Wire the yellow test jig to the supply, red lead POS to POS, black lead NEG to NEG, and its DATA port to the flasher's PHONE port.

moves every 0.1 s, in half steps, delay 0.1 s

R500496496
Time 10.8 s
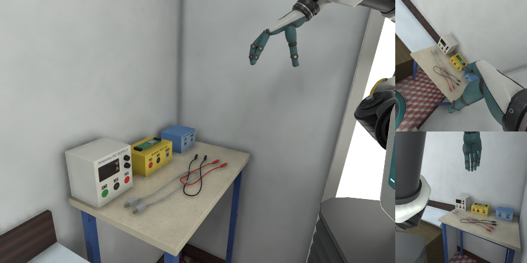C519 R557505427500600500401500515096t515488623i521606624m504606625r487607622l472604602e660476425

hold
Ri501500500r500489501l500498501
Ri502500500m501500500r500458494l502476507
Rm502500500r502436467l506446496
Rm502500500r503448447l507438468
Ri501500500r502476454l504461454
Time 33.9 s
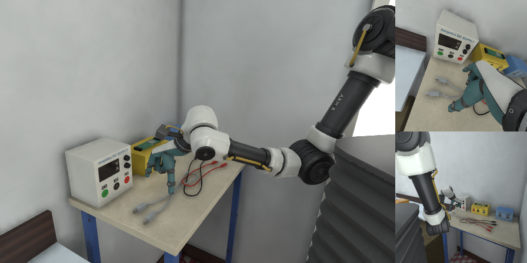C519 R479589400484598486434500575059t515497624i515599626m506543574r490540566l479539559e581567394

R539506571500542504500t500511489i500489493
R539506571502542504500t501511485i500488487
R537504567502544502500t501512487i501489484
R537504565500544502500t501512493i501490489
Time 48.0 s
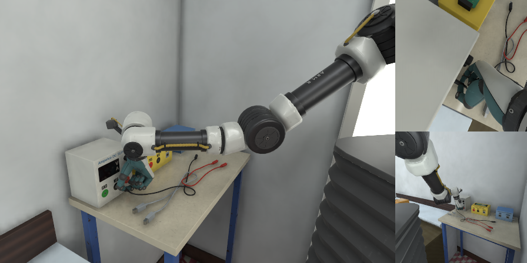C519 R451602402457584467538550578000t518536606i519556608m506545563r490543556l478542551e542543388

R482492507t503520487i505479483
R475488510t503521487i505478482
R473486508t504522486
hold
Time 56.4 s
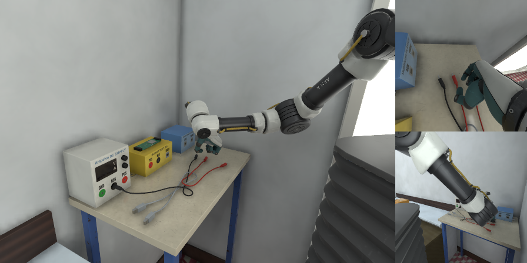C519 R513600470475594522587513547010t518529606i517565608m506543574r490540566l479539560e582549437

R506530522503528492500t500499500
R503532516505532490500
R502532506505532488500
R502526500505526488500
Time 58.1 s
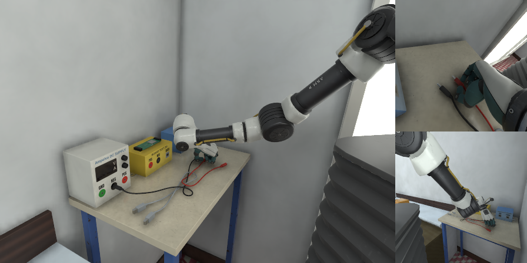C519 R515610475494595530598500519003t518533607i518558609m506543574r490540566l479539560e565550425

Rt501505497i502494496m500500499r500500499l500500499
Rt502512493i503488492m500500497r500500497l500500497
Rt502517490i503484489
Rt502515491i501485490m500500497r500500497
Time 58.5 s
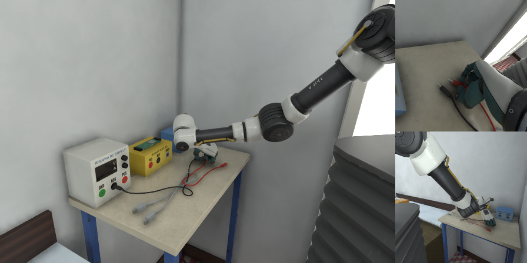C519 R515610475494595530598500519000t518534606i523556607m506543572r490540563l479539558e565550425

Rt502518490i499483490m500500497r500500497l501501497
Rm500500497
Rt502516491i502484491m500500497r500500497
R502492498500496502500t502512493i502488493m500500497r500500497l500500498
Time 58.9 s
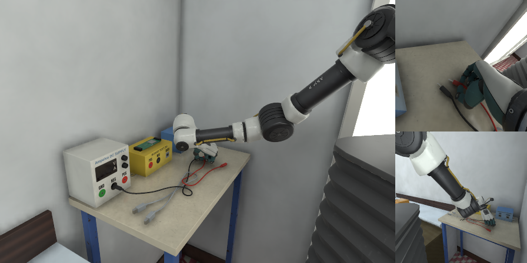C519 R515610475494595530598500519000t517534607i519556608m507543568r490540560l479540555e565550425

R500486496498486504500t502508495i501492495m500500497l500500498
R499476492499476508500m500500497r500501497l500500498
R497470490497468508500m500500497l500501498
R495466484497464508500
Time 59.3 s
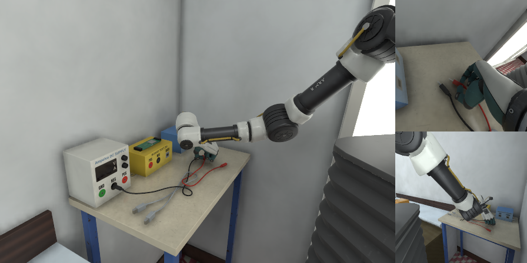C519 R514606474486595528595504532000t518534606i519556608m507543564r491541557l479540552e573551430

R491468481496462506500
R486470473496462504500m500502499r499502499l500501499
R479474463496462500500
R468476448496464500500
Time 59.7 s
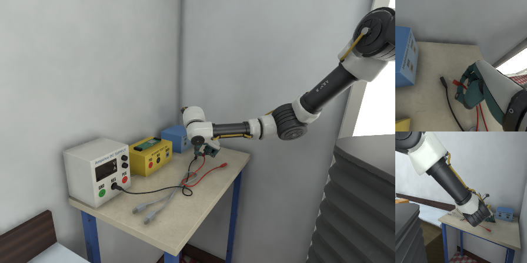C519 R511601469477595521583508555001t518534606i519556608m507545563r490542556l478542551e580552433

R457480431494464500500
R448480420496466500500
R446482416500466496500
R443484414502472496500
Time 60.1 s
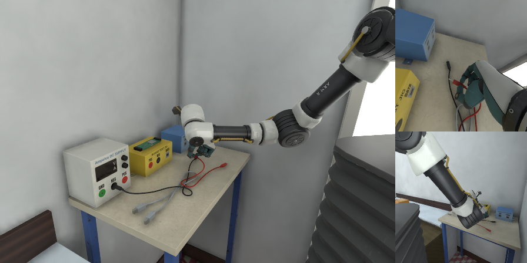C519 R501598454474596512568509572001t518534606i519556608m507545563r490542556l478542551e576556423

R446490416502480496500
R446498422500486500500
R449508430498488502500
R451516441496488502500
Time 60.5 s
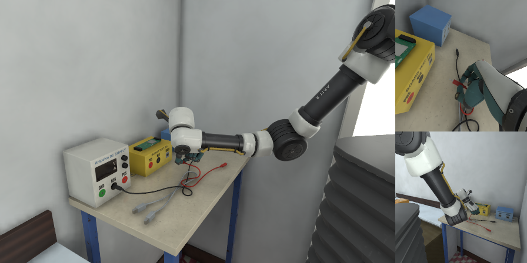C519 R490598439474596509560508580001t518534606i519556608m507545563r490542556l478542551e567559408

R455522457498488502500
R458520477498492502500
R464512497
R474500506
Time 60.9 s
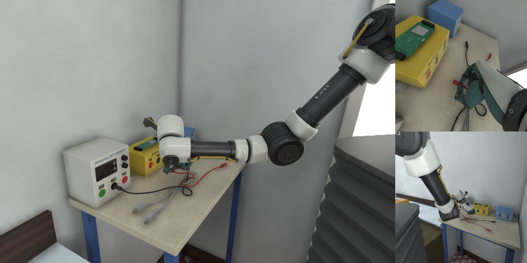C519 R481602434473596507555510583001t518534606i519556608m507545563r490542556l478542551e561557401

hold
hold
R502496500
R502496500
hold
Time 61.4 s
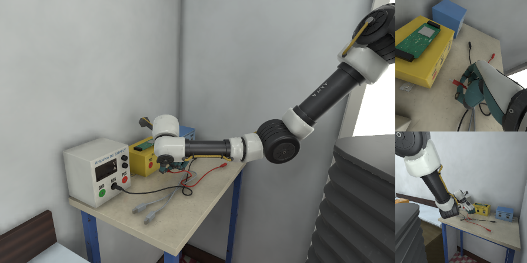C519 R480602435473596506555510583001t518534606i519556608m507545563r490542556l478542551e559556401

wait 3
R496496502502490504500
R489496509504482506500
R481496513505478508500
R477494516505478510500t500509495r500501500
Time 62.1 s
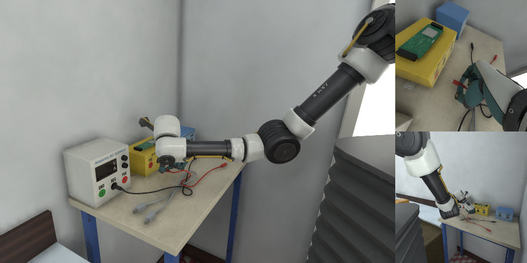C519 R478602436470595506549510587001t518534606i519556608m507545563r490542556l478542551e561556402

R475494514503484508500
R479496512
R486496507
hold
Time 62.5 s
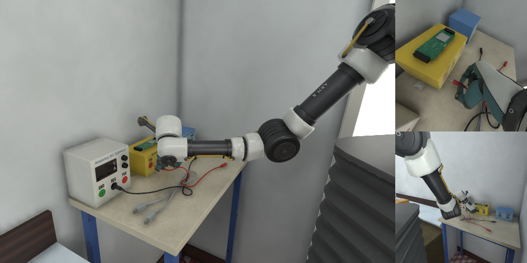C519 R473602439466594504540510591001t518534606i519556608m507545563r490543556l478542551e559555403

hold
hold
hold
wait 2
R498496498500504500500
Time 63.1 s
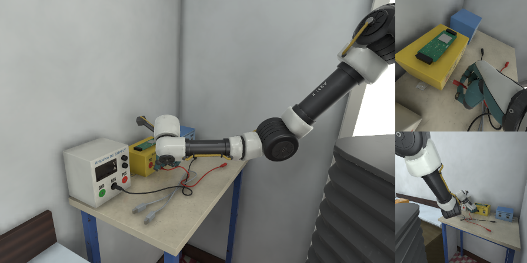C519 R473602439466594504540510591001t518534606i519556608m507545563r490543556l478542551e559555403

R496496500500506500500
R492496501
R492496503i502491495
hold
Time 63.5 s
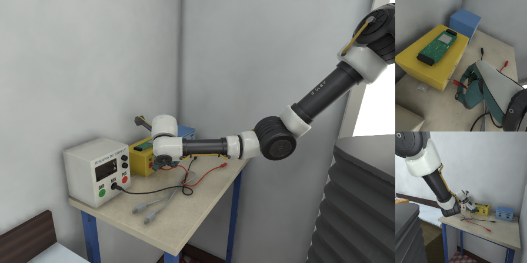C519 R471602440466594505543510590001t518534606i519556608m507545563r490543556l478542551e557554402

hold
Rt501510495i501490494
R500496498t501512494i501488493
Rt501514493i502486492
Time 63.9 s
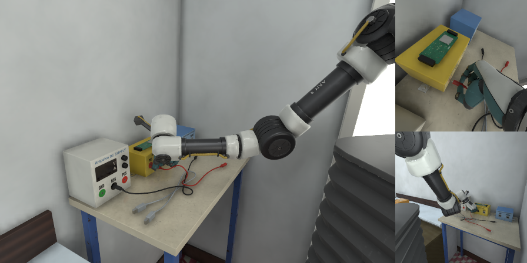C519 R471602440466594505543511590001t518534606i519556608m507545563r490543556l478542551e557554402

hold
Rt501516491i502484490
R496496500t503523485i504479484
R488496503t503525483i505477482
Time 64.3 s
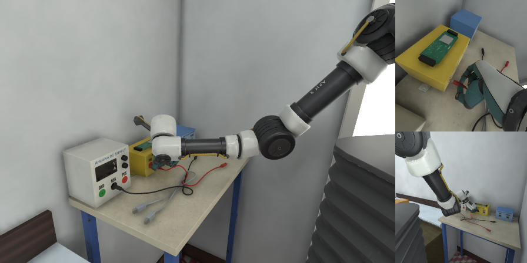C519 R471602440466594505543510590001t518535607i519555608m507545563r490543556l478542551e556554402

R480494505t504526482i506476481
R474492506t504526481
R474492504
hold
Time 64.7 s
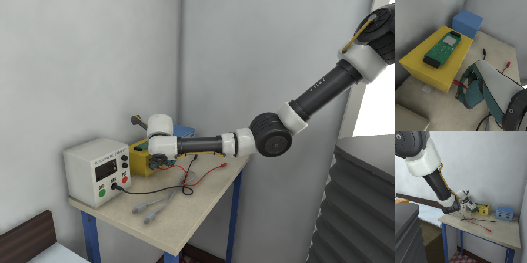C519 R468602441467594505544510589000t517536607i518556609m507545563r490543556l478542551e552551402

hold
hold
R494496500t502515491i503485490
R502496500t500501499i500498499
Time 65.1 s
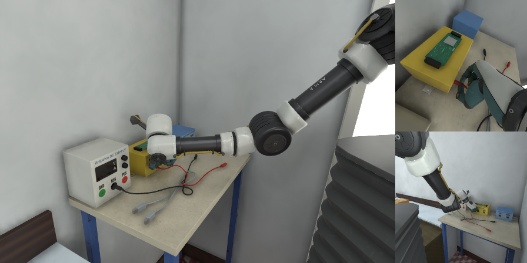C519 R468602441466594505543510589000t517536607i518556609m507545563r490543556l478542551e553551402

Rt500498500i500502500
R504496498t500495501i499504500
R514486493t500492500i499510499m500499502r500499502l500499501
R529472492t501492500i499509499m500499506r500497503l500498504
